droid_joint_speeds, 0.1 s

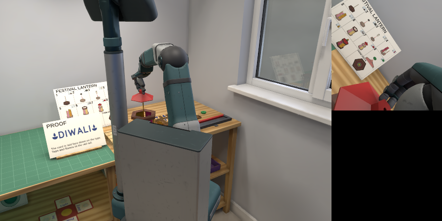R joints -46 16 89 29 -17, 486 456 319, 24 0 -97, 50 86 12, 25, tips 16 26 124, 21 66 125, 4 66 125. Torso joints 568. Base. Camera -627 -297 729, 82 45 -37, 47 -88 -1

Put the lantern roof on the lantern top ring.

[0.00, 0.00, 0.00, 0.00, 0.00, 0.89, 0.000, 0.000, 0.000, 0.000, 0.000, 0.000, 0.000, 0.000, 0.000, 0.000, 0.000, 0.000, 0.00]
